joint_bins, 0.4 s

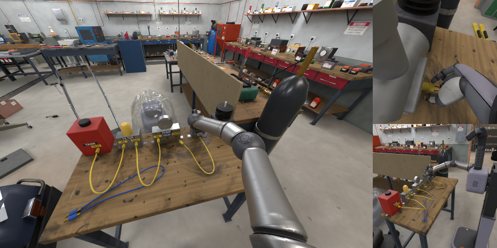R joints 97 25 59 55 84 69 -23, 674 -224 56, 53 18 -82, -31 -86 -40, 15, tips 9 21 104, 13 60 105, 6 37 56, -8 35 51. Torso joints 771. Base. Camera 135 -20 615, 75 -17 -64, -22 -98 0

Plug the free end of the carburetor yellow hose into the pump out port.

131 131 128 133 128 129 129 46 129 128 129 128 128 128 127 128 132 128 128 130 128 128 128 128
